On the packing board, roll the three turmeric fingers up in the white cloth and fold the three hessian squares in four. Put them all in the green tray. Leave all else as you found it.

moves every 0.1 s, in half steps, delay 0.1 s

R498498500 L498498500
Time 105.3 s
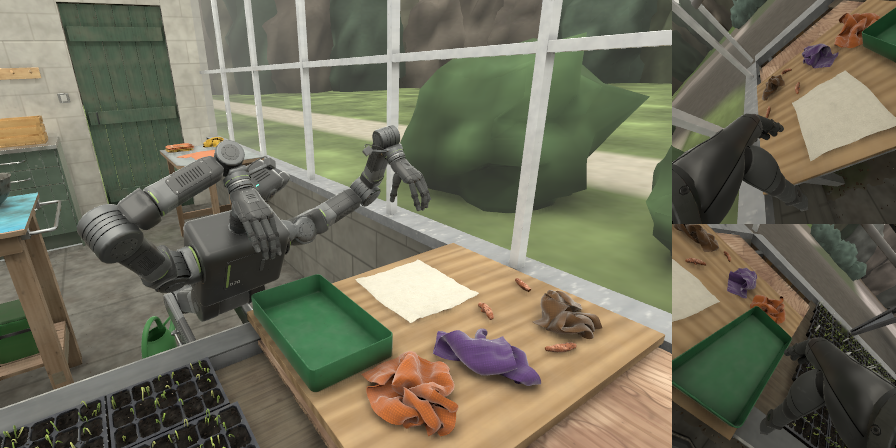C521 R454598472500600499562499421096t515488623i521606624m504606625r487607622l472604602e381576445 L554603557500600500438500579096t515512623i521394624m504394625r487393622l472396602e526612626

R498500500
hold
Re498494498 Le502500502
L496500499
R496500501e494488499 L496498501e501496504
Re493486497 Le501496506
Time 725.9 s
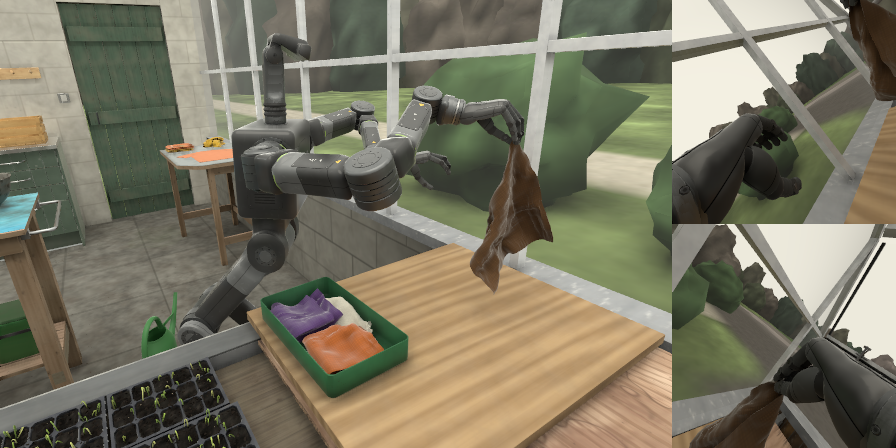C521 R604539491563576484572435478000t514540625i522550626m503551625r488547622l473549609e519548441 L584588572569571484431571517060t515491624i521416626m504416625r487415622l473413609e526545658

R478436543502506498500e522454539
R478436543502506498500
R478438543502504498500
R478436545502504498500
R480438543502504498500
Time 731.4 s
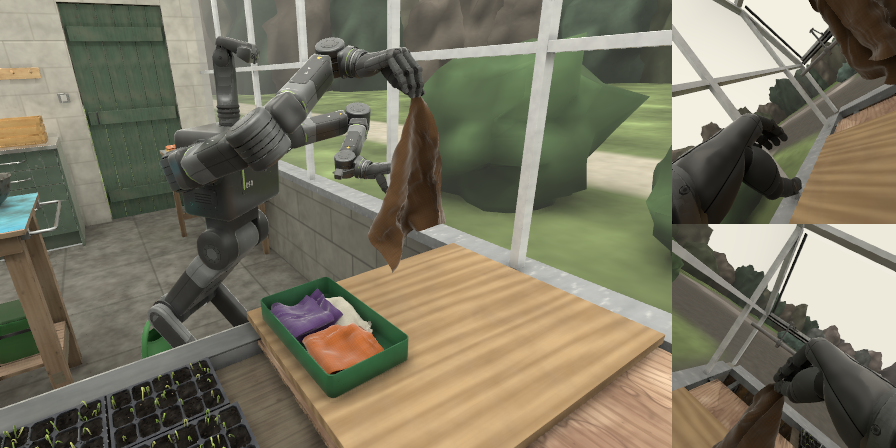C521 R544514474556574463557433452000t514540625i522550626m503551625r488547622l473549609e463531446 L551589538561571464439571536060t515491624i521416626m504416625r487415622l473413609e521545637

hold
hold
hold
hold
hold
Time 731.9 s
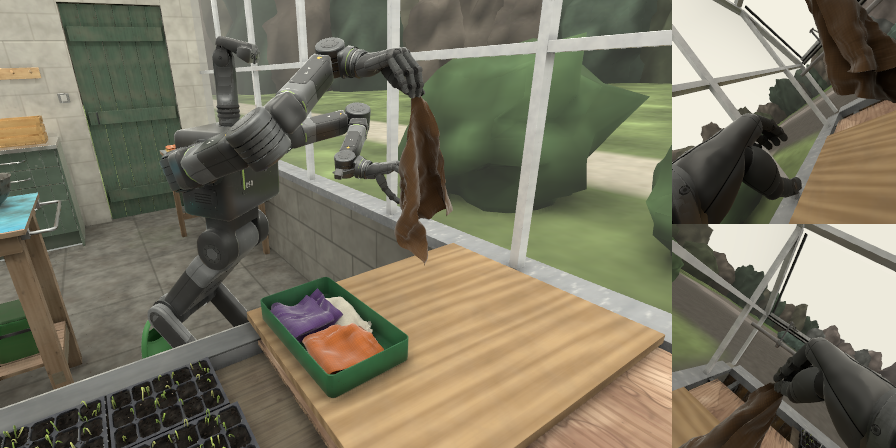C521 R544514474556574463557433452000t514540625i522550626m503551625r488547622l473549609e463531446 L551589538561571464439571536060t515491624i521416626m504416625r487415622l473413609e521545637

hold
hold
hold
hold
hold
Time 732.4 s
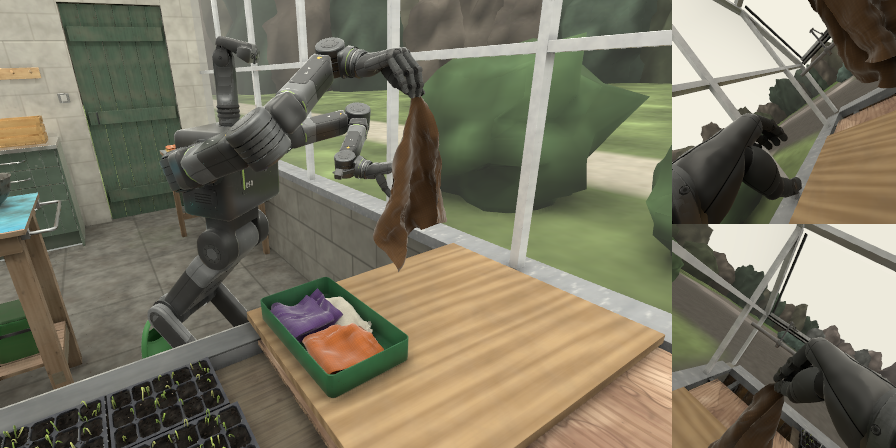C521 R544514474556574463557433452000t514540625i522550626m503551625r488547622l473549609e463531446 L551589538561571464439571536060t515491624i521416626m504416625r487415622l473413609e521545637

hold
hold
hold
hold
hold
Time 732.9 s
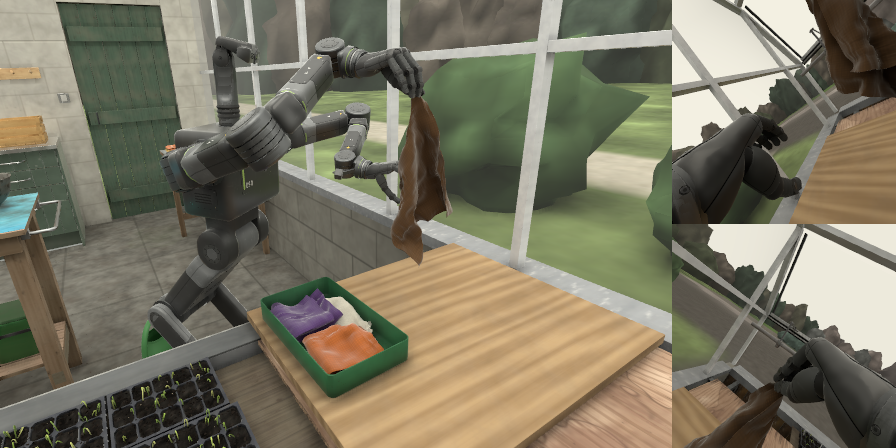C521 R544514475556574463557433452000t514540625i522550626m503551625r488547622l473549609e463531446 L551589538561571464439571536060t515491624i521416626m504416625r487415622l473413609e521545637

hold
hold
hold
hold
hold
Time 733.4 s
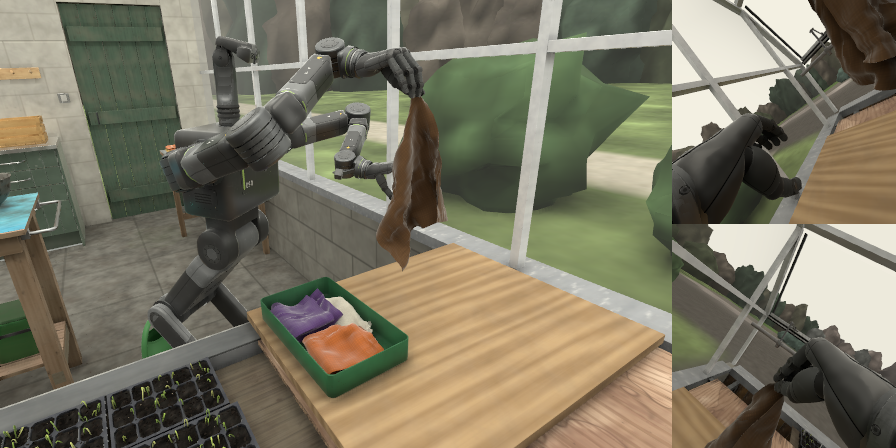C521 R544514474556574463557433452000t514540625i522550626m503551625r488547622l473549609e463531446 L551589538561571464439571536060t515491624i521416626m504416625r487415622l473413609e521545637

hold
hold
hold
hold
hold
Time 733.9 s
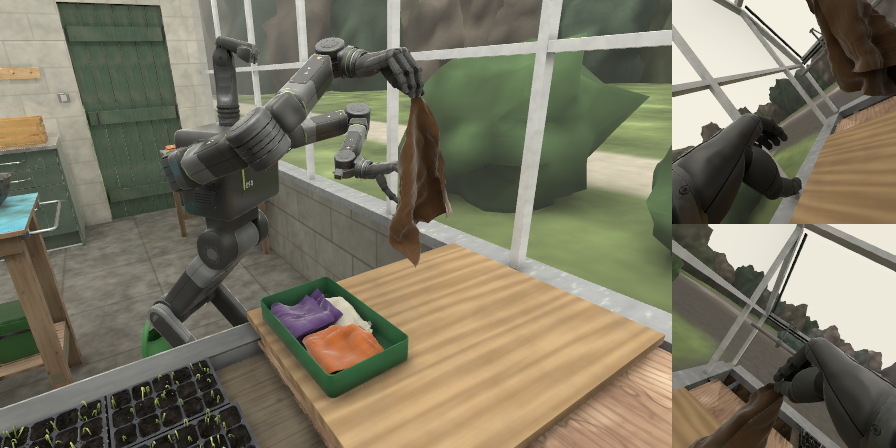C521 R544514474556574463557433452000t514540625i522550626m503551625r488547622l473549609e463531446 L551589538561571464439571536060t515491624i521416626m504416625r487415622l473413609e521545637

hold
hold
hold
hold
hold
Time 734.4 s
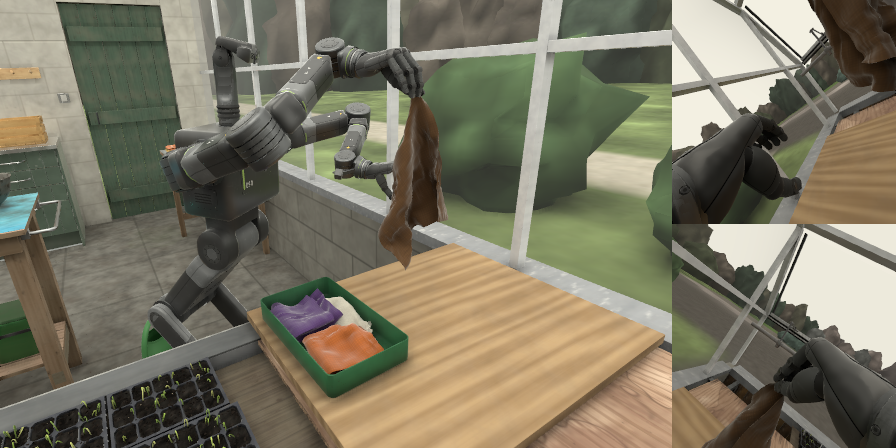C521 R544514474556574463557433452000t514540625i522550626m503551625r488547622l473549609e463531446 L551589538561571464439571536060t515491624i521416626m504416625r487415622l473413609e521545637

hold
hold
hold
hold
hold
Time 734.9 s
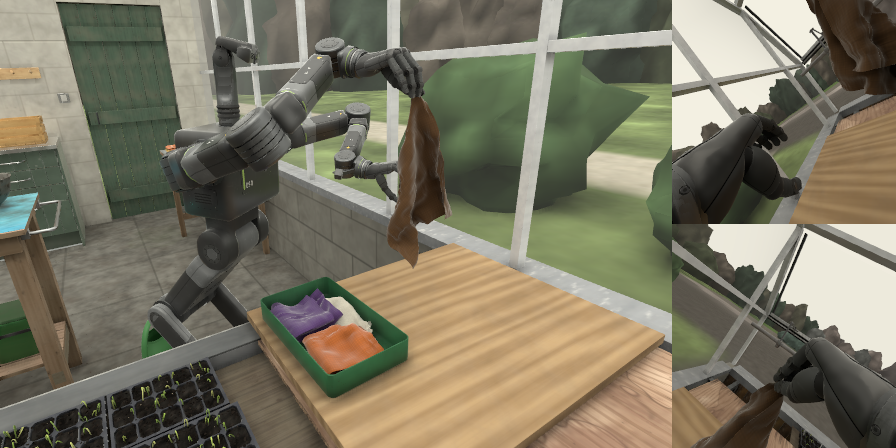C521 R544514474556574463557433452000t514540625i522550626m503551625r488547622l473549609e463531446 L551589538561571464439571536060t515491624i521416626m504416625r487415622l473413609e521545637

hold
hold
hold
hold
hold
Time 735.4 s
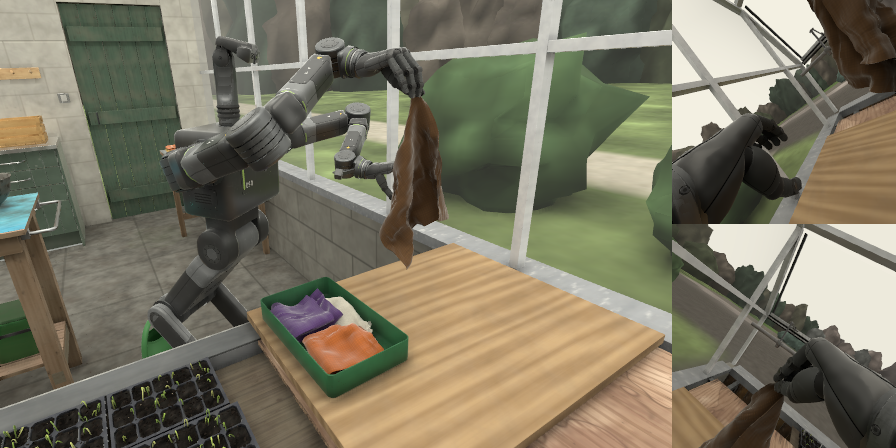C521 R544514474556574463557433452000t514540625i522550626m503551625r488547622l473549609e463531446 L551589538561571464439571536060t515491624i521416626m504416625r487415622l473413609e521545637

hold
hold
hold
hold
hold
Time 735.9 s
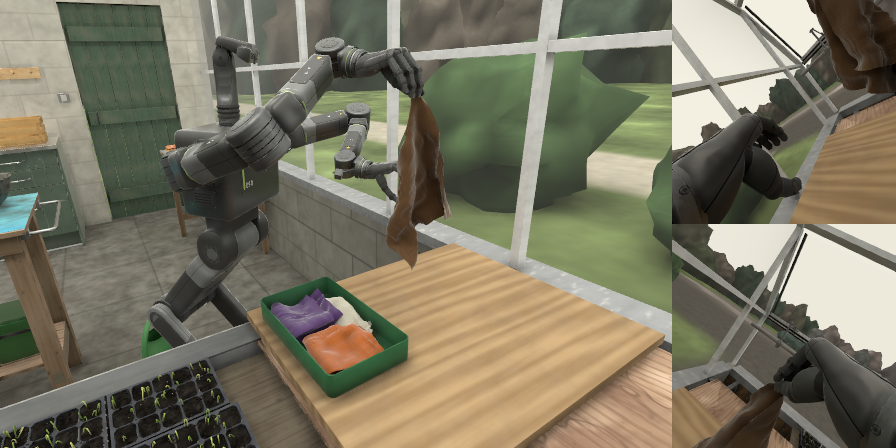C521 R544514474556574463557433452000t514540625i522550626m503551625r488547622l473549609e463531446 L551589538561571464439571536060t515491624i521416626m504416625r487415622l473413609e521545637

hold
hold
hold
hold
hold
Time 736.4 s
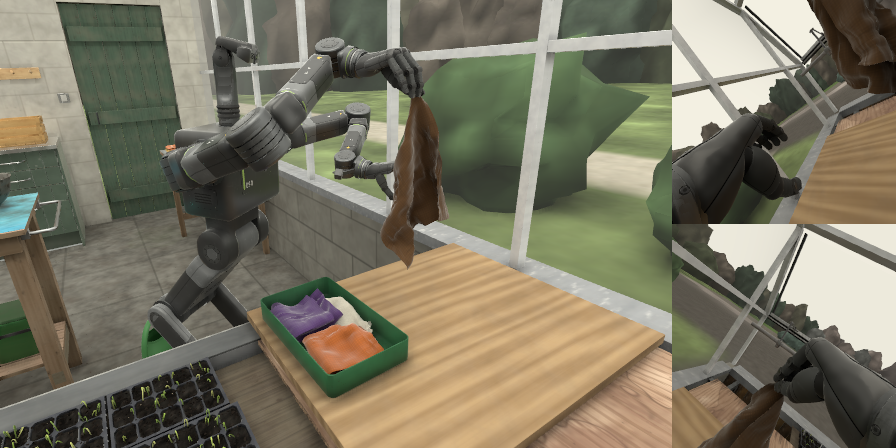C521 R544514474556574463557433452000t514540625i522550626m503551625r488547622l473549609e463531446 L551589538561571464439571536060t515491624i521416626m504416625r487415622l473413609e521545637

hold
hold
hold
hold
hold
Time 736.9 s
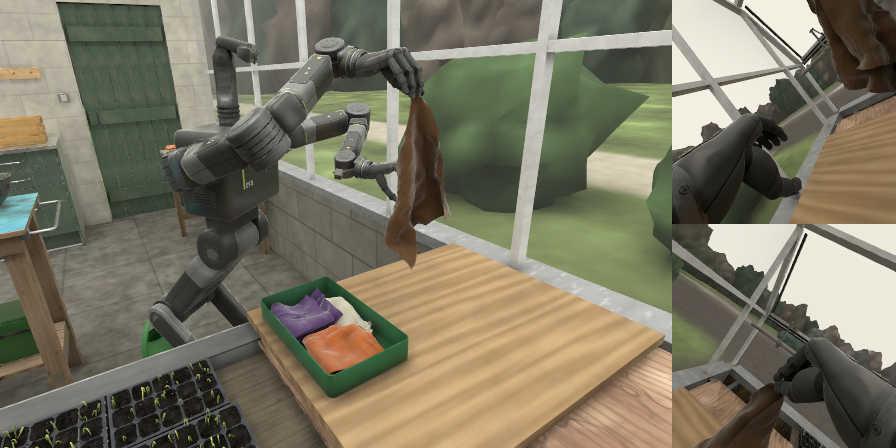C521 R544514474556574463557433452000t514540625i522550626m503551625r488547622l473549609e463531446 L551589538561571464439571536060t515491624i521416626m504416625r487415622l473413609e521545637

hold
hold
hold
hold
hold
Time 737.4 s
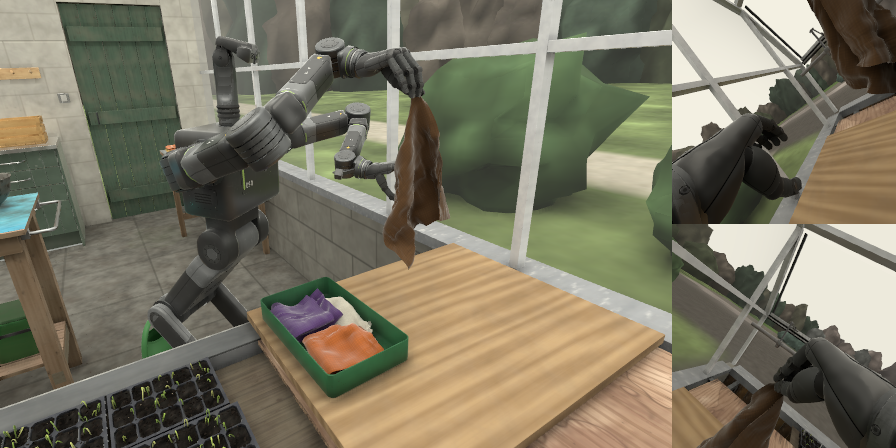C521 R544514474556574463557433452000t514540625i522550626m503551625r488547622l473549609e463531446 L551589538561571464439571536060t515491624i521416626m504416625r487415622l473413609e521545637

hold
hold
hold
hold
hold
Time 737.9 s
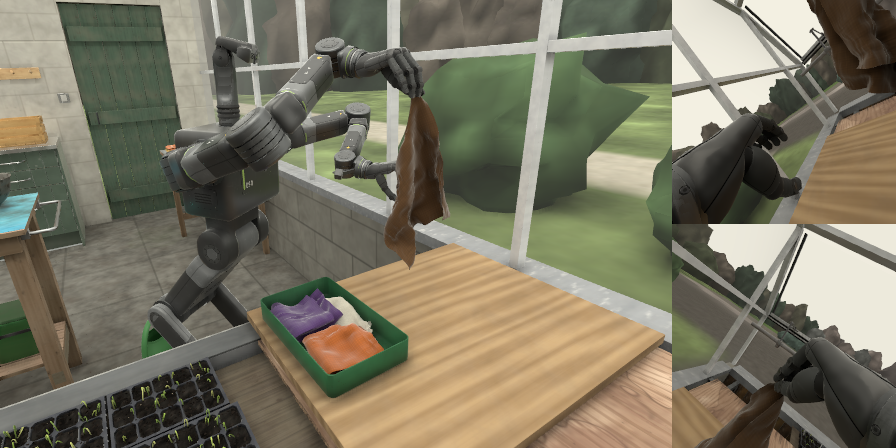C521 R544514474556574463557433452000t514540625i522550626m503551625r488547622l473549609e463531446 L551589538561571464439571536060t515491624i521416626m504416625r487415622l473413609e521545637

hold
hold
hold
hold
hold
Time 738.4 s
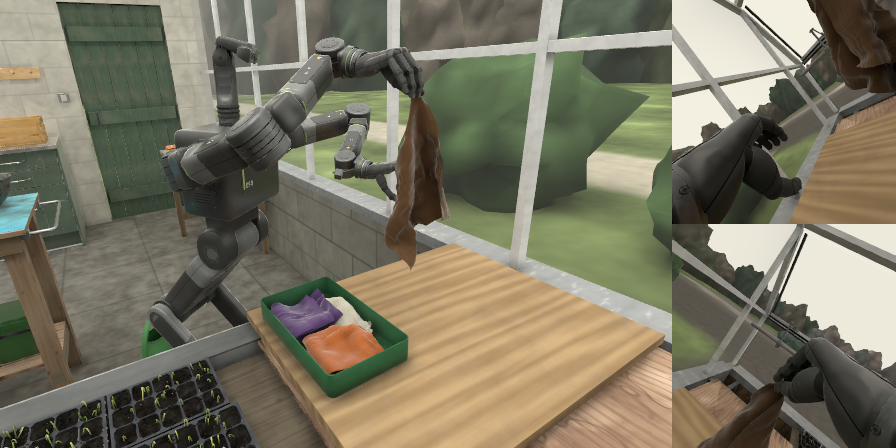C521 R544514474556574463557433452000t514540625i522550626m503551625r488547622l473549609e463531446 L551589538561571464439571536060t515491624i521416626m504416625r487415622l473413609e521545637

hold
hold
hold
hold
hold
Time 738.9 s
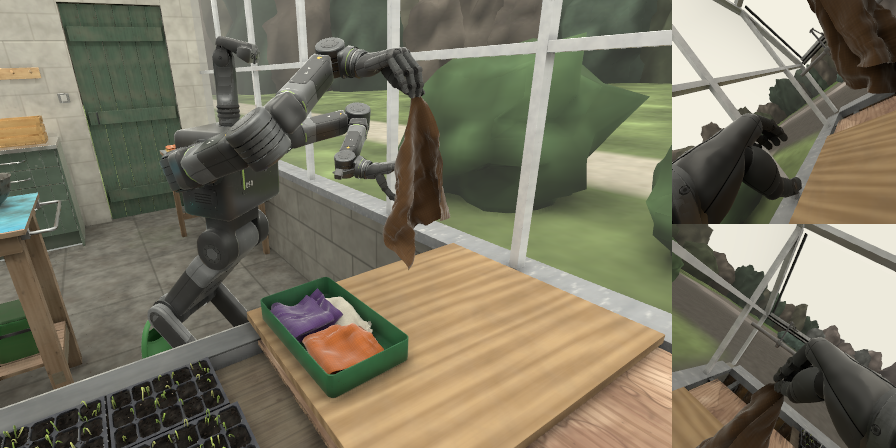C521 R544514474556574463557433452000t514540625i522550626m503551625r488547622l473549609e463531446 L551589538561571464439571536060t515491624i521416626m504416625r487415622l473413609e521545637

hold
hold
hold
hold
hold
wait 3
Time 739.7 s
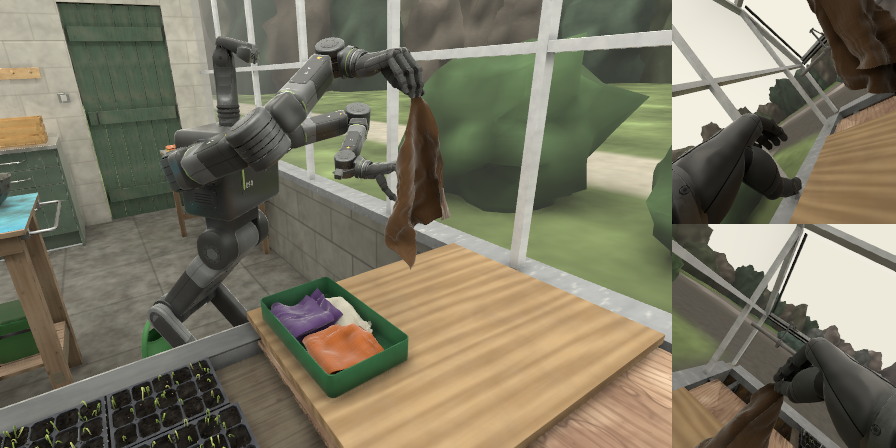C521 R544514474556574463557433452000t514540625i522550626m503551625r488547622l473549609e463531446 L551589538561571464439571536060t515491624i521416626m504416625r487415622l473413609e521545637

hold
hold
hold
hold
hold
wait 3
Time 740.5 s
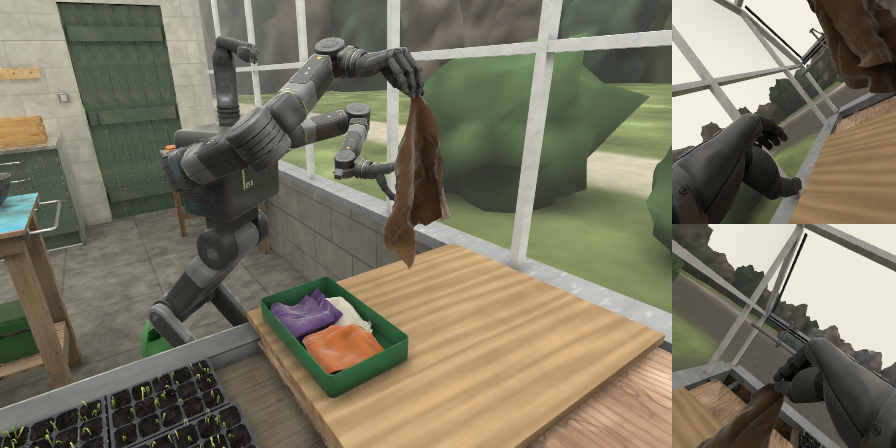C521 R544514474556574463557433452000t514540625i522550626m503551625r488547622l473549609e463531446 L551589538561571464439571536060t515491624i521416626m504416625r487415622l473413609e521545637

hold
hold
hold
hold
hold
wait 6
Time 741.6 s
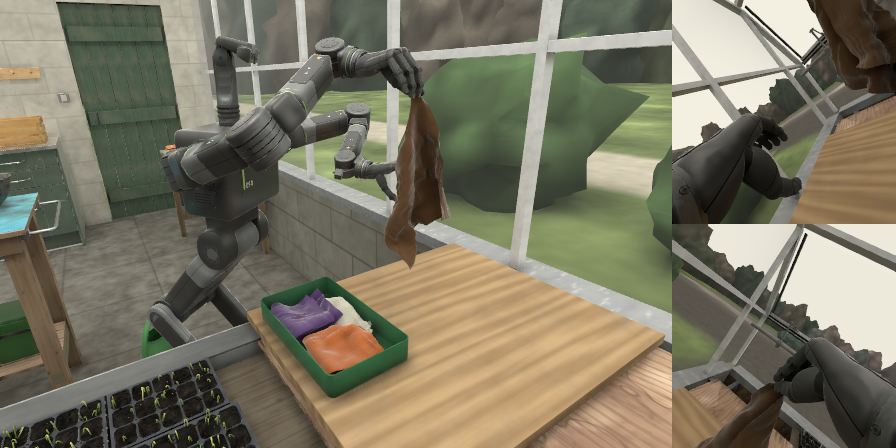C521 R544514474556574463557433452000t514540625i522550626m503551625r488547622l473549609e463531446 L551589538561571464439571536060t515491624i521416626m504416625r487415622l473413609e521545637

hold
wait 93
R494492503500498500500 L495500497495500497500t500498500m500501500r500501500l500501500
R492486510500496500500 L491502496491498496500t500494500i500504500m500505500r500505500l500505500
R489478514500494500500 L487506494486498492500
R487472519500492500500 L484506493482498489500i500504500m500504500r500504500l500504500
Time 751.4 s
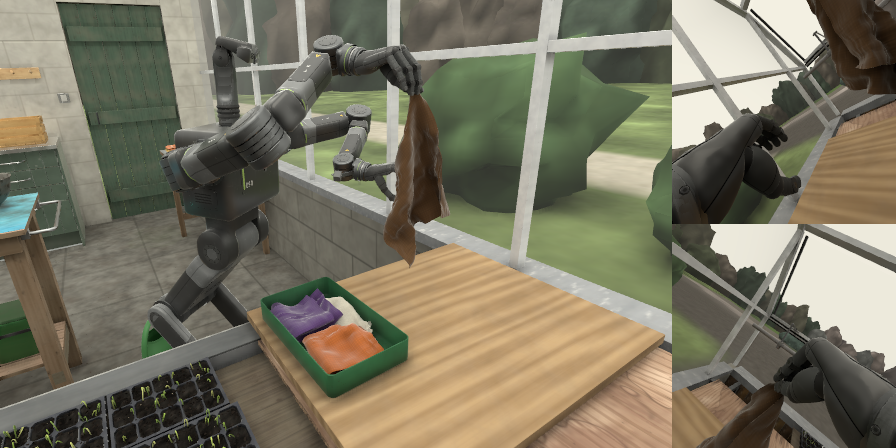C521 R543511476557574465558433454000t514540625i522550626m503551625r488547622l473549609e463530446 L550589537564566461441575531052t515486624i521419626m504420625r487419622l473417609e522548636

R488470521500492500500 L484508491482496489500t500497500i500501500m500501500
R488470521500492498500 L484508489482496489500t501493499i500503499m500502499
R487472519500492498500 L484508489480496490500t500499500i500502500m500501500
R485472519500492500500 L486506489480496490500t500502500i500501500e512530469
R486470521500492500500 L487506486481498487500
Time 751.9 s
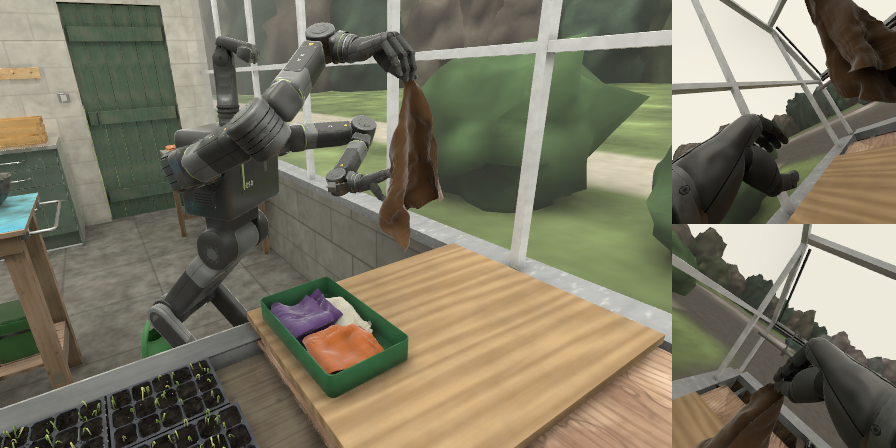C521 R541504482560574469562433458000t514540625i522550626m503551625r488547622l473549609e463526448 L546591534571551452448585514046t515483624i521422626m504422625r487421622l473419609e525558629

R488472521500492500500 L489504484483498487500
R489476516502492500500 L490504482487496486500e506542466
R490480512502494500500 L492502479492494481500e502550469
R492484510500496500500 L494500479496494478500e499550474
R492484510500496498500 L494500479498494478500e497550474
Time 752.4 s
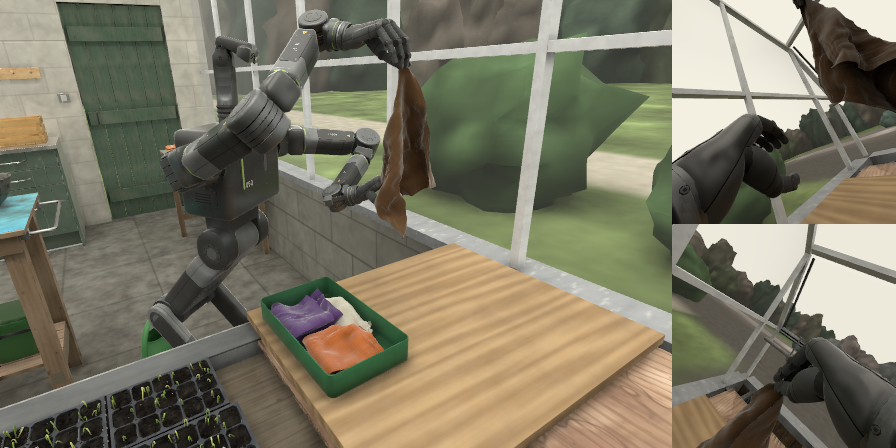C521 R539498487561574473564433462000t514540625i522550626m503551625r488547622l473549609e463523450 L545592529580534450462593503047t515485624i521422626m504422625r487421622l473419609e527569620

R492484510500496498500 L495500476498492478500e497548472
R492484510500496500500 L497498476498492478500e495546473
R492484510500496500500 L497496474498494478500e493544475
R492486512500496500500 L497498474498494480500e491542475
R492484512500496500500 L497498474498494478500e489542474
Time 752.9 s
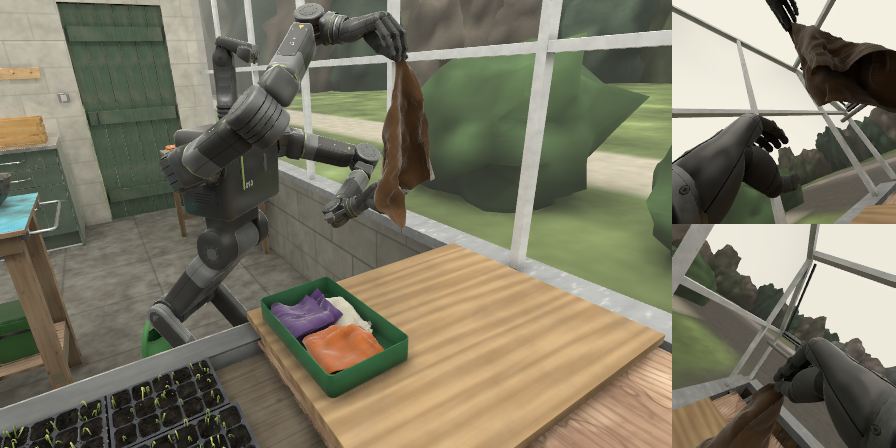C521 R537495490563574476565433465000t514540625i522550626m503551625r488547622l473549609e463521452 L545591522588517456481598500048t515485624i521422626m504422625r487421622l473419609e525582613

R492484512500496500500 L497498476500494478500e489538476
R492484510500496500500 L497498474500494480500e487538476
R492484510500496500500 L497496474498494478500e485538474
R492484510500496498500 L497496474498494478500e485538474
R492486510500496498500 L499498474498494478500e485534474
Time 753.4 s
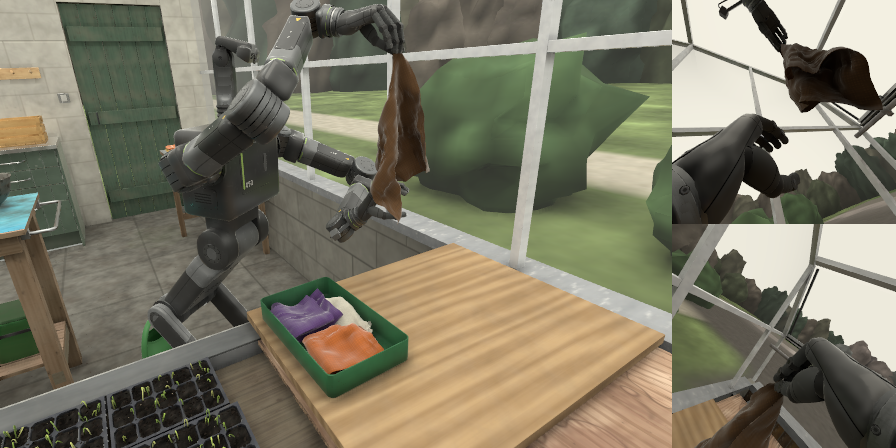C521 R536491493564574478566433467000t514540625i522550626m503551625r488547622l473549609e463519453 L545590516592497461502600498048t515485624i521422626m504422625r487421622l473419609e521592606

R494486509500494500500 L499498476498494478500
R494486509 L499496476498494478500
R494488509500496500500 L499494476498494480500e492516469
R494488509500496500500 L501492475498494480500e486522472
R493488507500496500500 L502492477496494478500e488516470
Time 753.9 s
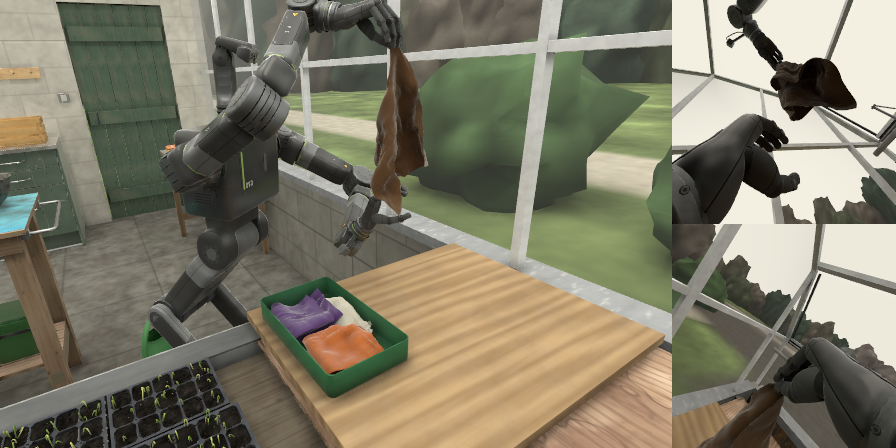C521 R535488495564574481568433470000t514540625i522550626m503551625r488547622l473549609e463518454 L545589509592478467522598497048t515485624i521422626m504422625r487421622l473419609e519598598

R493488507 L502490477496496478500
R493490507 L503486475494498479500
R494490509500498500500 L505484475494500479500
R495490507 L508484476493500477500e493504465
R495490505 L508484478494500479500e488510468
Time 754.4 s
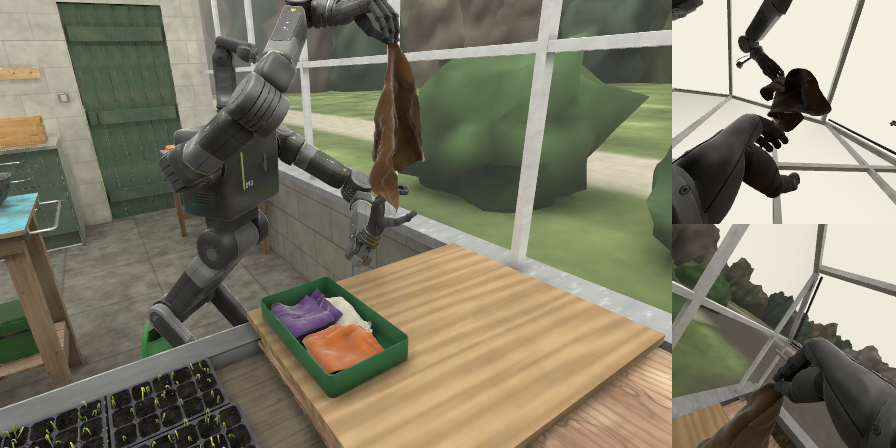C521 R534486497565574482569433471000t514540625i522550626m503551625r488547622l473549609e463516455 L547585502586458471542590493048t515485624i521422626m504422625r487421622l473419609e517599588

R495492505 L506484476494500479500e487506464
R495492505500498498500 L506480476494500479500e488502460
R497494505 L508480476494498479500e486504458
R497494505500498500500 L508482478494498479500e485500454
R495494505 L508482478494500479500
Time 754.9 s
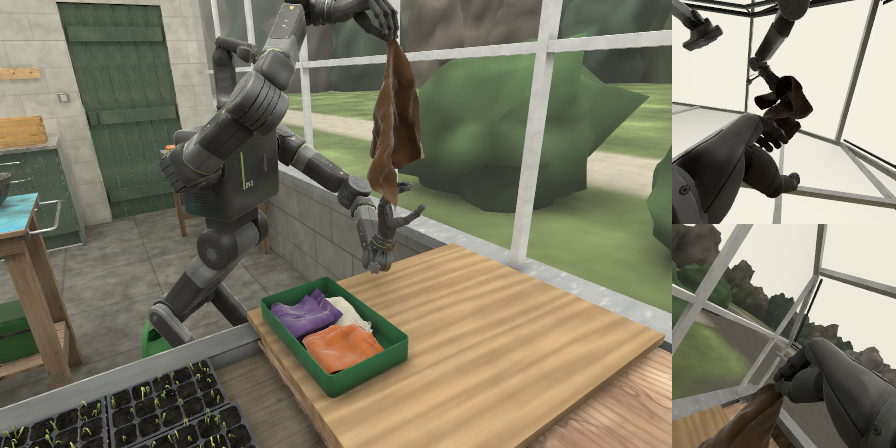C521 R534484498565574483569433472000t514540625i522550626m503551625r488547622l473549609e462515456 L549580496575440475560579488048t515485624i521422626m504422625r487421622l473419609e513600577

R495492505 L508480478494500479500
R495494505 L505484483495500485500
R497496505500498500500 L502490489496500491500
hold
hold
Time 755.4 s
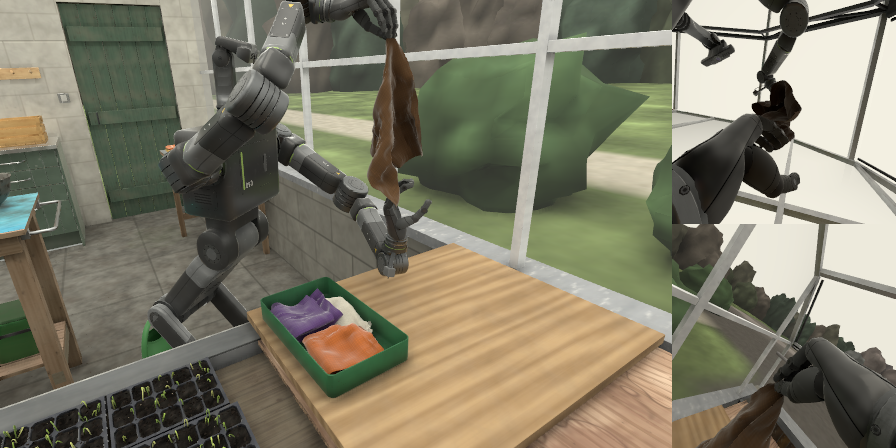C521 R533484498565574483569433473000t514540625i522550626m503551625r488547622l473549609e462515456 L550577492567429477569571485048t515485624i521422626m504422625r487421622l473419609e510597566

hold
hold
hold
hold
R497498505 L499498504
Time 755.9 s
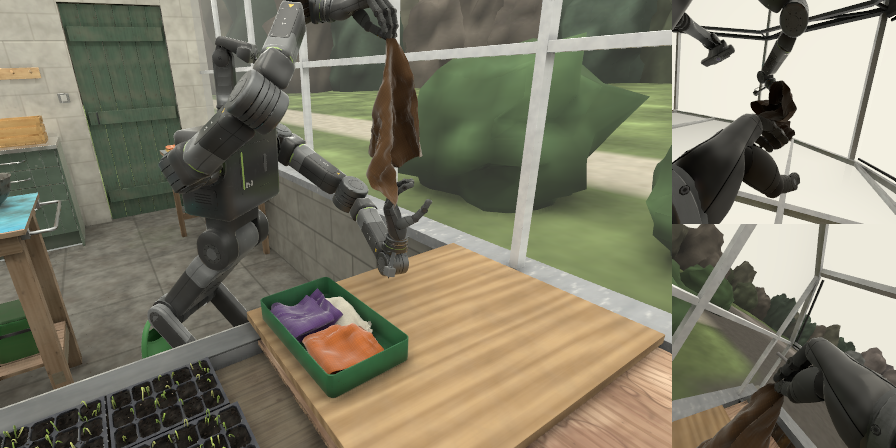C521 R533484498565574483569433473000t514540625i522550626m503551625r488547622l473549609e462515456 L550577492567430477569571485048t515485624i521422626m504422625r487421622l473419609e510597567

hold
hold
hold
hold
hold
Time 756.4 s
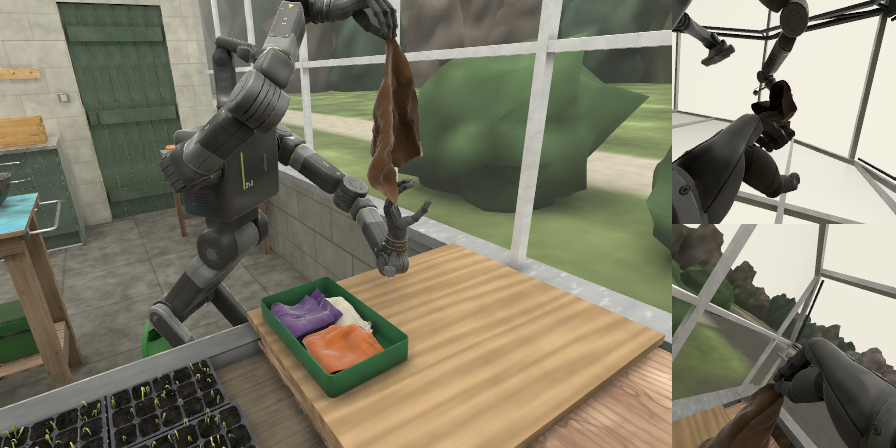C521 R533484499565574483569433473000t514540625i522550626m503551625r488547622l473549609e462515457 L551577492567430477569571485048t515485624i521422626m504422625r487421622l473419609e510597567

hold
hold
hold
hold
hold
hold
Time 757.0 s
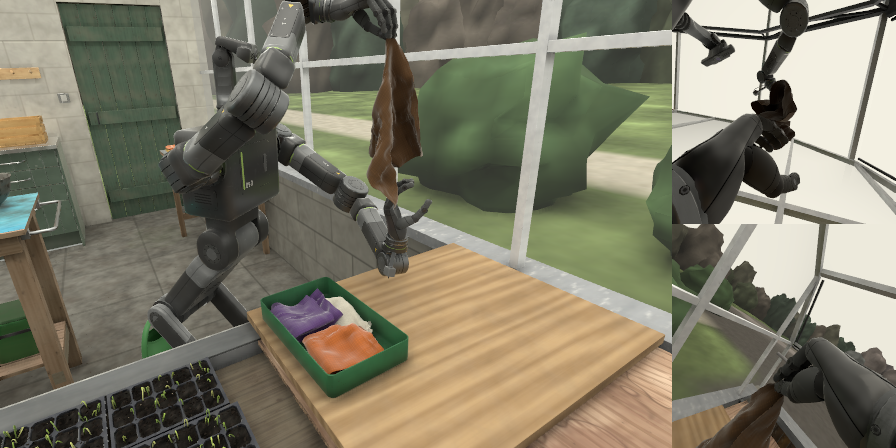C521 R533484499565574483569433473000t514540625i522550626m503551625r488547622l473549609e462515457 L550577492567430477569571485048t515485624i521422626m504422625r487421622l473419609e510597567

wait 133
L498490500
L498482500
L498474502
L499470504
L499468504
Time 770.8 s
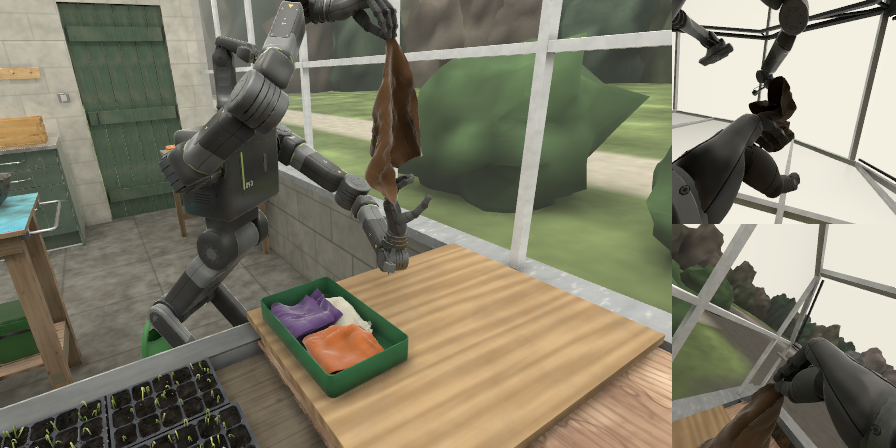C521 R533484499565574483569433473000t514540625i522550626m503551625r488547622l473549609e462515457 L550572492567430477569571485048t515485624i521422626m504422625r487421622l473419609e513595569

L498466502
L498464502500498498500
L498466502
L498466502
L498466502
